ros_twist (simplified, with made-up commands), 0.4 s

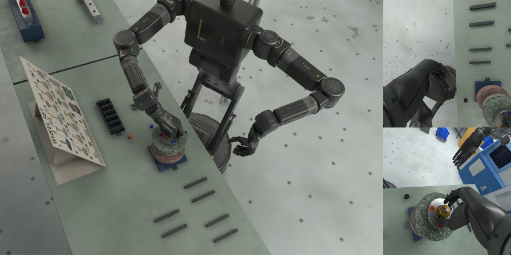R 483 66 1037, -1 0 -100, -26 97 0, 38, tips 15 20 124, 24 74 125, 6 73 125, -10 41 65, -21 39 59. L 392 320 1047, 8 -75 -66, 1 -66 75, 40, tips 15 -19 124, 21 -74 125, 4 -75 125, -12 -75 122, -28 -77 109. Base. Camera 1213 455 2294, -53 -21 -82, -52 85 11

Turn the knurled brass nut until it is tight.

right_twist: {linear: {x: 0.000, y: 0.000, z: -0.001}, angular: {x: 0.00, y: 0.00, z: -0.66}}
right_gripper: {position: 0.015}
right_thumb: {thumb_x: 0.002, thumb_y: 0.044, thumb_z: -0.010}
right_index: {index_x: -0.003, index_y: -0.020, index_z: -0.002}
right_middle: {middle_x: 0.000, middle_y: -0.020, middle_z: -0.005}
right_ring: {ring_x: 0.000, ring_y: 0.000, ring_z: -0.005}
right_little: {little_x: 0.000, little_y: -0.001, little_z: -0.003}
left_twist: {linear: {x: 0.000, y: 0.000, z: 0.000}, angular: {x: 0.00, y: 0.00, z: 0.00}}
left_gripper: {position: 0.040}
left_thumb: {thumb_x: 0.000, thumb_y: 0.000, thumb_z: 0.000}
left_index: {index_x: 0.000, index_y: 0.000, index_z: 0.000}
left_middle: {middle_x: 0.000, middle_y: 0.000, middle_z: 0.000}
left_ring: {ring_x: 0.000, ring_y: 0.000, ring_z: 0.000}
left_little: {little_x: 0.000, little_y: 0.000, little_z: 0.000}
cmd_vel: {linear: {x: 0.000, y: 0.000}, angular: {z: 0.000}}
